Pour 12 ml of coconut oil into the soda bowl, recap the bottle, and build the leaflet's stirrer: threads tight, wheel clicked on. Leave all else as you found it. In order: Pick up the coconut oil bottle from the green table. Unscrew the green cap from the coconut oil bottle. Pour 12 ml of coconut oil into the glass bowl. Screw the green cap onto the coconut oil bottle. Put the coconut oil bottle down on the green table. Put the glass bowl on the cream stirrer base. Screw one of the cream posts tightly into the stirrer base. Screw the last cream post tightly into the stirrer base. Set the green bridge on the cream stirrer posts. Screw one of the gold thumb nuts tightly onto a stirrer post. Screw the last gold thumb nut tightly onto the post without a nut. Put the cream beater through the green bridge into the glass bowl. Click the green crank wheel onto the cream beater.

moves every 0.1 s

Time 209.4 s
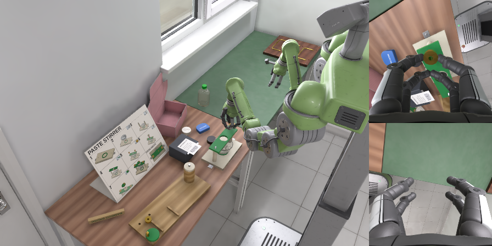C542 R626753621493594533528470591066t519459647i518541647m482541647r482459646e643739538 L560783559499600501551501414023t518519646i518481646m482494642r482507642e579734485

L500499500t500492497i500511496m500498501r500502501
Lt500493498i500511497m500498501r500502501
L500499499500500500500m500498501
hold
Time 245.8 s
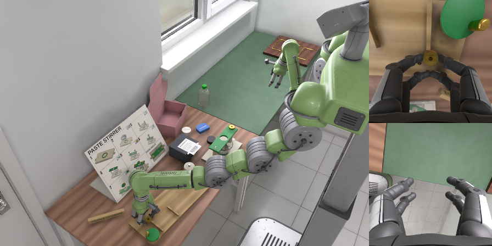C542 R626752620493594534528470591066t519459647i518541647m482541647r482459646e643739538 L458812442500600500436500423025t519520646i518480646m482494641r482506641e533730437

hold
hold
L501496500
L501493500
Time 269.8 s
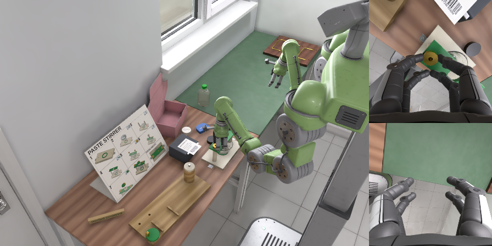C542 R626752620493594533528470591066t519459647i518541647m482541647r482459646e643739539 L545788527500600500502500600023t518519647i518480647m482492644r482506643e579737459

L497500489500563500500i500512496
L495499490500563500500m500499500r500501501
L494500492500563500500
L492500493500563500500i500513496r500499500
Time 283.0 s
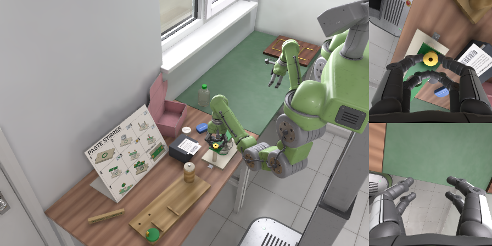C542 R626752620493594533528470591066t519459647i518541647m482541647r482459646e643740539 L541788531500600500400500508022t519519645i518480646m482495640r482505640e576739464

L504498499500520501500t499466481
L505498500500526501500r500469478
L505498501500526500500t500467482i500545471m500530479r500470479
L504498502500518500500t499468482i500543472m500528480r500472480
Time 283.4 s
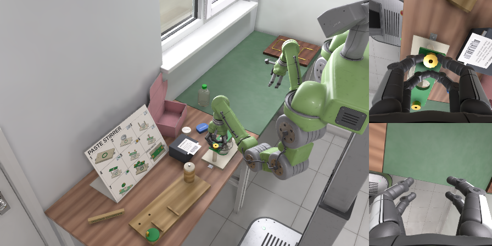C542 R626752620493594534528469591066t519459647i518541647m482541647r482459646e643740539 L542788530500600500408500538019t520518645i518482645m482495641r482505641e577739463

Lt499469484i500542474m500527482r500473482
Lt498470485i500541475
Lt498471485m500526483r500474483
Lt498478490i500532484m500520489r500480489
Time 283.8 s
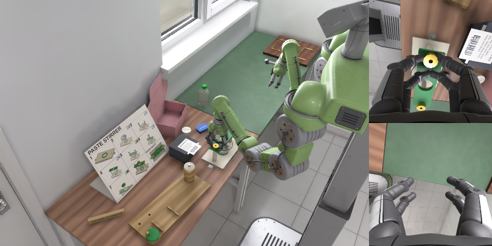C542 R626752620493594534528469591066t519459647i518541647m482541647r482459646e643740539 L542788530499600499410500543019t520518645i518482645m482495641r482505641e577739463

Lt499492497i500512496m500507497r500493497
Lt500501500i500500501m500499500r500500499
Li500499500r500501500
Lt500501499i500499499m500499499r500501499
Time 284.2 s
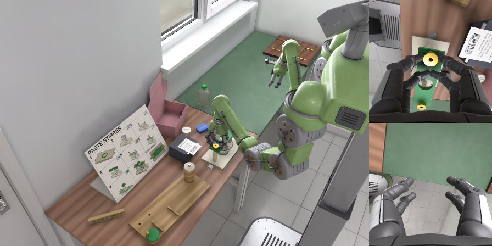C542 R626752620493594534528470591066t519459647i518541647m482541647r482459646e643740539 L542788531499600500410500544025t521521646i518480647m482493642r482507642e577739463

Lt500501499i500499499m500499500r500501500
Lt499505499i500496499m500492501r500508501
Lt499508500i500493500m500486503r500515503
Lt498506501m500484504r500516504
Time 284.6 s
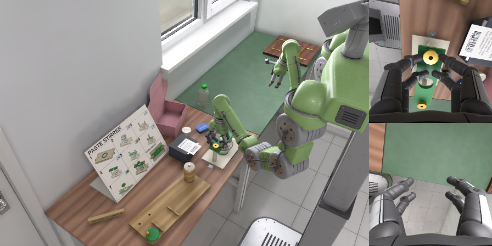C542 R626752621493594533528470591066t519459647i518541647m482541647r482459646e643740539 L543788532499600500410500544033t520525645i518476646m482487643r482513643e577739463

Lt499502502i500497501m500488504r500513504
Lt499499501m500492502
Lm500496501r500504501
hold
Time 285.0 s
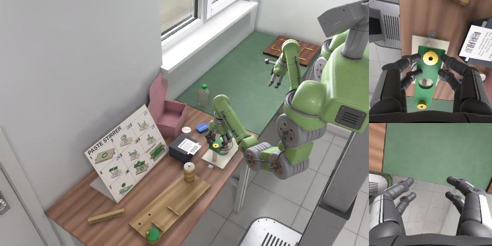C542 R626752620493594533528470591066t519459647i518541647m482541647r482459646e643740539 L542788531499600500410500544038t519527647i518473647m482475646r482525646e577739463

hold
L502499498501508499500t500494500i500506500m500505500r500494500
L503499498501516499500t500489500i500511500m500511500r500488500
L502500498500513500500t500488500i500512500m500511500
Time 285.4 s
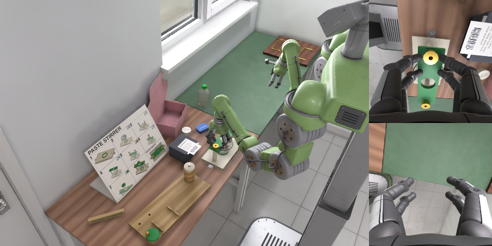C542 R626752620493594533528470591066t519459647i518541647m482541647r482459646e643740539 L543788531500600500416500554029t519522647i518477647m482478646r482522647e577738463

Lt500495498i500507498m500507498r500493498
Lt500485493i500522490m500519491r500481491
Lt500473485i500539477m500533480r500467479
Lt500467481i500545470m500537475r500463474
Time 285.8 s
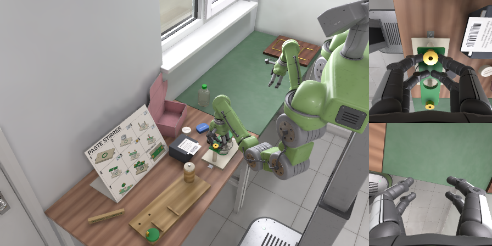C542 R626752620493594533528470591066t519459647i518541647m482541647r482459646e643740539 L543788531500600500418500557022t519519646i518481646m482494641r482505641e577738463

Lt500467481i500545470m500529480r500471480
Lt500465480i500547468m500531478r500469478
L501498498500501500500m500531479r500469479
L501498498500507500500
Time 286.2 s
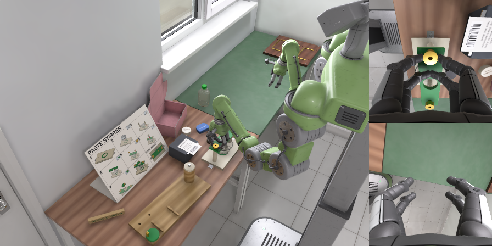C542 R626752620493594533528470591066t519459647i518541647m482541647r482459646e643740539 L543788531500600500418500557021t519518645i518481646m482495640r482505640e577738463

L502498497500513500500
L503498496500517500500
L502499496500517500500
L501499497500511500500
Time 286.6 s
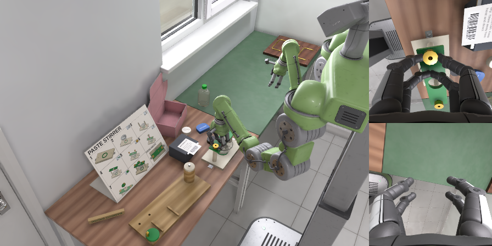C542 R626752621493594533528470591066t519459647i518541647m482541647r482459646e643740539 L544788531500600500431500573021t521518645i518481646m482495641r482505641e578738462

hold
hold
Lt498473487i501539479m500525484r500475484
Lt499490497i500515496m500509496r500491496
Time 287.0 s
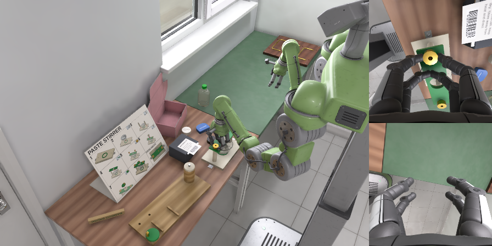C542 R626752620493594533528470591066t519459647i518541647m482541647r482459646e643740539 L544788530500600500433500574021t521518646i518481646m482495641r482505641e578738462

Lt500501500i500500501m500500501r500500501
Lt500501500i500499500m500499500r500501500
Lt500502499i500499499m500499499r500501499
Lt500501499i500499499m500499499r500501499
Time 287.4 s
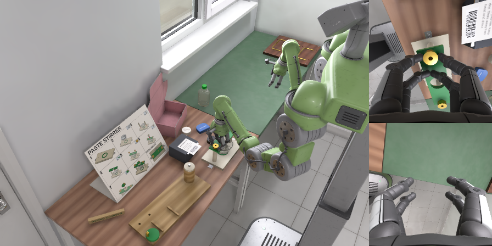C542 R626752620493594533528470591066t519459647i518541647m482541647r482459646e643740539 L544788530500600500434500575027t521521646i518478647m482493642r482507642e578738462

L501499499t499505500i500495499m500492501r500508501
Lt498510500i500491499m500484503r500517503
Lt498508501i500492500m500482504r500518504
Lt498504500i500496500m500486503r500514503
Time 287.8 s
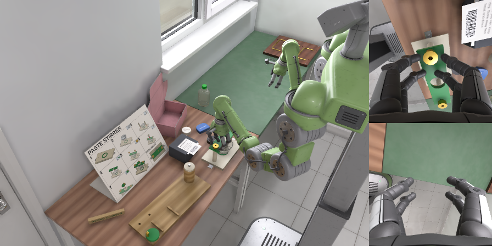C542 R626752620493594533528470591066t519459647i518541647m482541647r482459646e643740539 L544788530500600500434500575042t519529646i518471646m482481644r482520644e578738462

Lt499500501i500500501m500491502r500508502
Lr500504501
Lr500503501
hold
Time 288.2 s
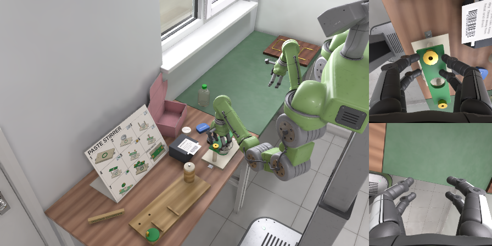C542 R626752620493594533528470591066t519459647i518541647m482541647r482459646e643740539 L544788530500600500434500575043t519529647i518471647m482472646r482527646e578738462

hold
L500497499
L500493498
L499487497501500501500
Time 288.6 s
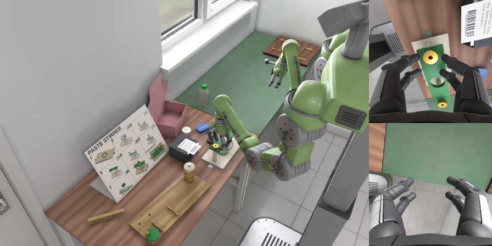C542 R626752620493594533528470591066t519459647i518541647m482541647r482459646e643740539 L544787530500600500434500575042t519529647i518471647m482472646r482529647e578738462

L496483495502499501500t500502500i500498500m500497501r500503500
L490482489505496502500t500508500i500492500m500491501r500508500
L482485481508492504500r500508500
L473491471509488506500m500494500
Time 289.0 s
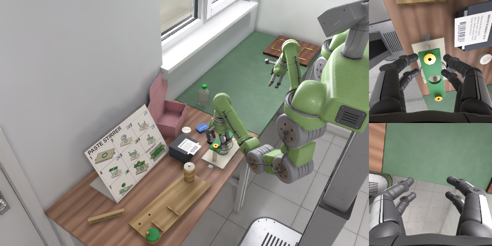C542 R626752621493594533528470591066t519459647i518541647m482541647r482459646e643740539 L540780527497600507430493571053t519535647i518466647m482466647r482534647e578738457

L465496464509485506500
L461500461507484504500
L458501461503483502500
L458501462497483498500
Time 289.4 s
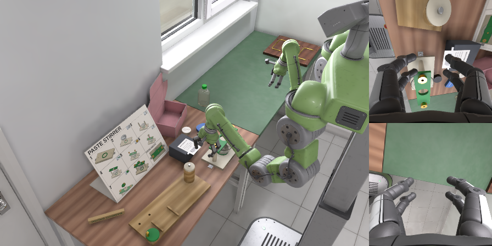C542 R626752620493594533528470591066t519459647i518541647m482541647r482459646e643740539 L524780512489598515417483553057t519537647i518463647m482463647r482537647e579742448

L459501464493483494500
L465500469492486492500
L473500475492489492500
L483499484494493494500
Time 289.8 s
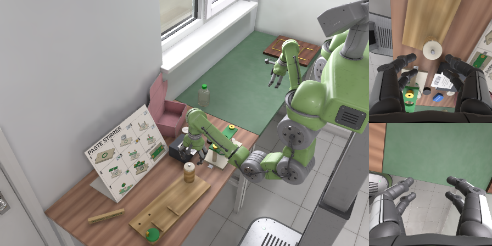C542 R626752620493594533528470591066t519459647i518541647m482541647r482459646e643740539 L509780499497600504407496536058t519537647i518463647m482463647r482537647e570737451

L491499491497496497500
L497499496499498499500
L499499498
hold
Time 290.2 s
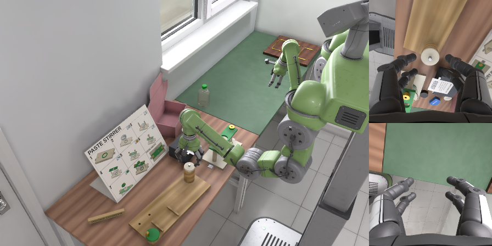C542 R626752620493594533528470591066t519459647i518541647m482541647r482459646e643740539 L507780497500600501405500532058t519537647i518463647m482463647r482537647e567736452

hold
hold
hold
L501503499
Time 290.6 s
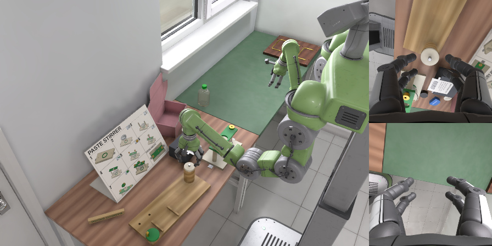C542 R626752620493594533528470591066t519459647i518541647m482541647r482459646e643740539 L507780497500600501405500532058t519537647i518463647m482463647r482537647e567736452

L502508499
L502514499499500500500
L501519499
L500520499
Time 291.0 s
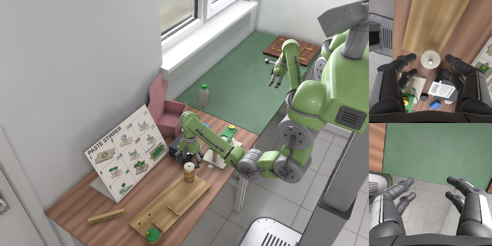C542 R626752620493594533528470591066t519459647i518541647m482541647r482459646e643740539 L507786497500600499405500532058t519537647i518463647m482463647r482537647e567738452

L500517499
L501511499
L501506499
hold
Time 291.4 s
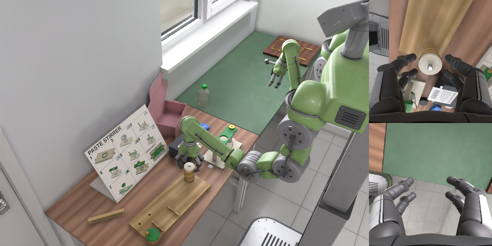C542 R626752620493594533528470591066t519459647i518541647m482541647r482459646e643740539 L507791497500600499405500532058t519537647i518463647m482463647r482537647e568740451

L501501499
hold
Lt500494500i500506500m500506500r500494500
L500499499t500489500i500511500m500511500r500489500
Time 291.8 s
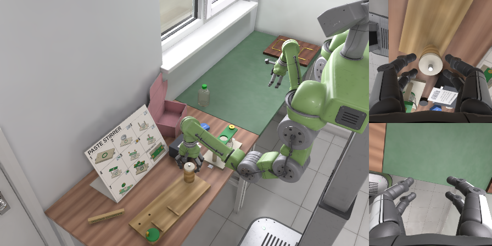C542 R626752620493594533528470591066t519459647i518541647m482541647r482459646e643740539 L507791497500600500405500532056t519536647i518464647m482464647r482536647e568740451

Lt500488500i500512500m500512500r500488500
Lt500488500i500512500m500513500r500488500
Lt500496499i500505499m500506499r500495499
Lt500490497i500514496m500514496r500487496
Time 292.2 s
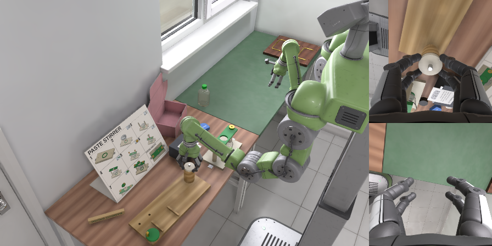C542 R626752620493594533528470591066t519459647i518541647m482541647r482459646e643740539 L507791497500600500405500532035t519525647i518474647m482474648r482526647e568740451

Lt500484493i500524490m500524490r500477491
Lt500481493i500526490m500526489r500474490
hold
Lt499483494
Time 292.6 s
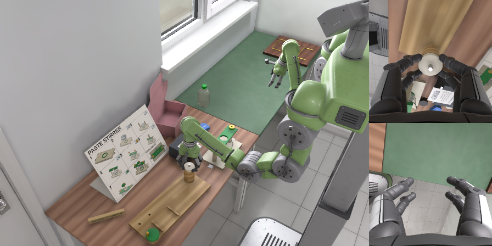C542 R626752620493594533528470591066t519459647i518541647m482541647r482459646e643740539 L507791497500600500405500532032t519524646i518476646m482476646r482524646e568740451

hold
hold
L500495499
L500490499
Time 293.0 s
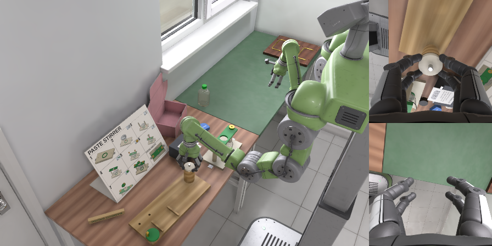C542 R626752620493594533528470591066t519459647i518541647m482541647r482459646e643740539 L507791497500600500405500532032t519524646i518476646m482476646r482524646e568740451

L501483499
L501476499
L501468499
L500464499
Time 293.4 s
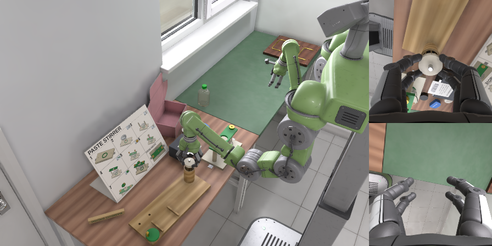C542 R626752620493594533528470591066t519459647i518541647m482541647r482459646e643740539 L507783497500600500405500532032t519524646i518476646m482476646r482524646e567737452

L501462499
L501463501500500500500
L506468506502500502500
L512474512504500505500
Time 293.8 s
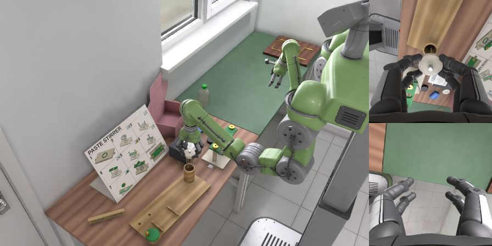C542 R626752620493594533528470591066t519459647i518541647m482541647r482459646e643740539 L508767498499600501405498532032t519524646i518476646m482476646r482524646e566730453

L520483521508500507500
L527490529510500509500
L532496535511500508500
L535497539510501506500
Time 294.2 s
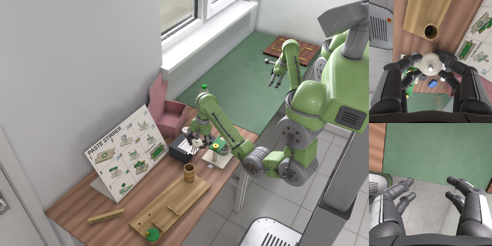C542 R626752620493594533528470591066t519459647i518541647m482541647r482459646e643740539 L518762510487598513406483531032t519524646i518476646m482476646r482524646e574735452

L536499541508501503500
L536499542505501500500
L535500542501500496500
L535501542497500494500
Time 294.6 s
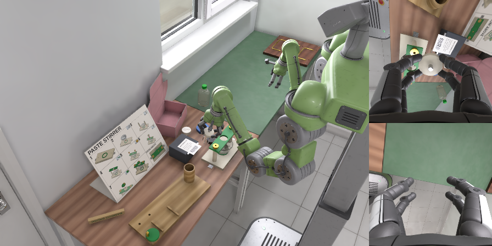C542 R626752620493594533528470591066t519459647i518541647m482541647r482459646e643740539 L532762528486597520407480531032t519524646i518476646m482476646r482524646e577737457

L534502541493500493500
L532503539490500492500
L526504533489500492500
L520504525491500494500
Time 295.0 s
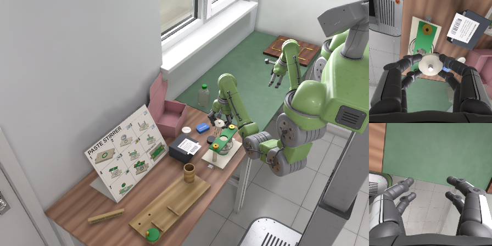C542 R626752620493594533528470591066t519459647i518541647m482541647r482459646e643740539 L546764544496600506405494532032t519524646i518476646m482476646r482524646e575730473

L512503515494500496500
L507501507497500498500
L503500501499500499500
hold
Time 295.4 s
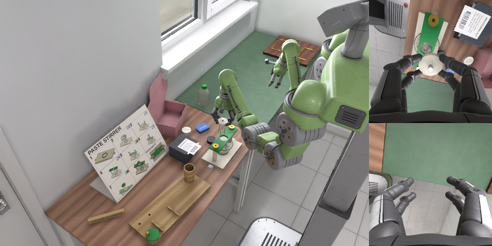C542 R626752620493594533528470591066t519459647i518541647m482541647r482459646e643740539 L549765548500600500405500532032t519524646i518476646m482476646r482524646e575726479

hold
hold
hold
hold
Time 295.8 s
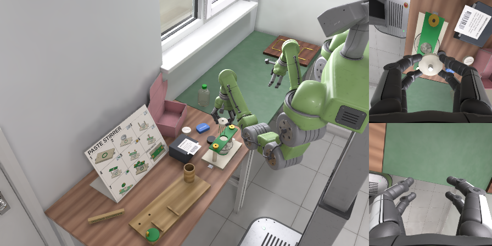C542 R626752620493594533528470591066t519459647i518541647m482541647r482459646e643740539 L549765548500600500405500532032t519524646i518476646m482476646r482524646e575726479

hold
hold
hold
hold
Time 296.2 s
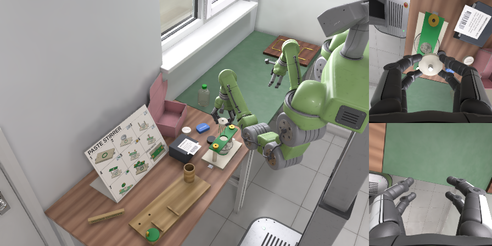C542 R626752620493594533528470591066t519459647i518541647m482541647r482459646e643740539 L549765548500600500405500532032t519524646i518476646m482476646r482524646e575726479

L503499496
L506499493
L508502490e505501493
L508507490e505503492
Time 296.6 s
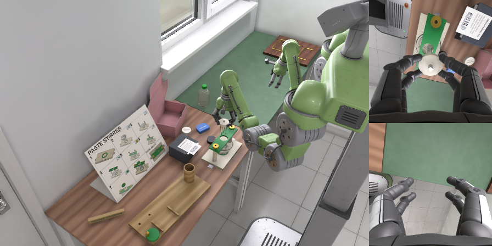C542 R626752620493594533528470591066t519459647i518541647m482541647r482459646e643740539 L551765546500600500405500532032t519524646i518476646m482476646r482524646e576727477

L506514492e504508494
L503522496e502511496
L500528498e501513497
L500531499
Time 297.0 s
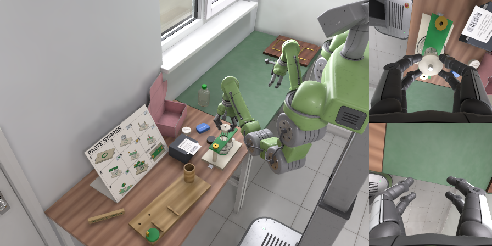C542 R626752620493594533528470591066t519459647i518541647m482541647r482459646e643740539 L553774545500600500405500532032t519524646i518476646m482476646r482524646e577731475

L500530498500500500500
L501524499
L500517498
L501512498
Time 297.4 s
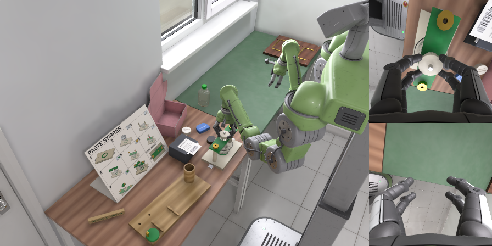C542 R626752620493594533528470591066t519459647i518541647m482541647r482459646e643740539 L553785545500600499405500532032t519524646i518476646m482476646r482524646e578735473

L500509498
L500507499
L501506498i501524491m501524491r501475490
L501503498
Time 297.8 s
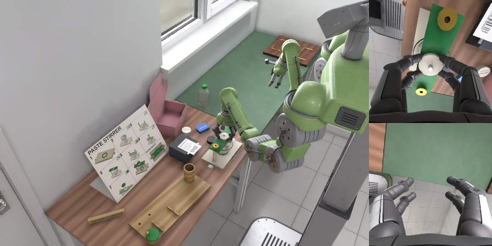C542 R626752620493594533528470591066t519459647i518541647m482541647r482459646e643740539 L553788545500600500405500532032t519524646i518476646m482476646r482524646e578737473

hold
hold
hold
Lt500491497i501512496m501512496r501487496
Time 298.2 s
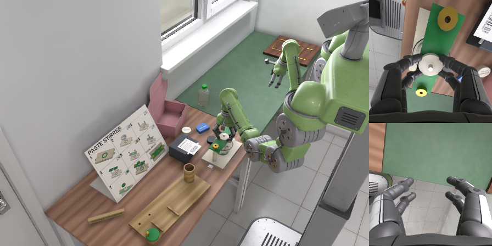C542 R626752620493594533528470591066t519459647i518541647m482541647r482459646e643740539 L553788545500600500405500532032t519524646i518476646m482476646r482524646e578737473

Lt500499500i500501500m500501500r500499500
Lt500501500i500499500m500499500r500501500
Lt500501500i500499500m500499500r500501500
Lt500502500i500498500m500498500r500501500
